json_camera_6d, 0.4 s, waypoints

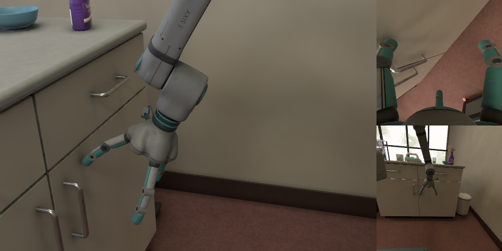R -139 137 1000, -48 78 41, 86 50 5, 184, tips 0 -110 177, 91 53 179, -91 53 179. Camera 1117, -2 -91 -41
{"arm": {"position": [-0.139, 0.137, 1.000], "rotation": [0.165, -0.384, 0.908, 0.864, 0.500, 0.055], "gripper": 0.184, "thumb": [0.000, -0.110, 0.177], "index": [0.091, 0.053, 0.179], "middle": [-0.091, 0.053, 0.179]}}

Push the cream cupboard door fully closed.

{"arm": {"position": [-0.068, 0.133, 0.975], "rotation": [0.165, -0.383, 0.909, 0.868, 0.494, 0.051], "gripper": 0.184, "thumb": [0.000, -0.106, 0.179], "index": [0.091, 0.053, 0.179], "middle": [-0.091, 0.053, 0.179]}}
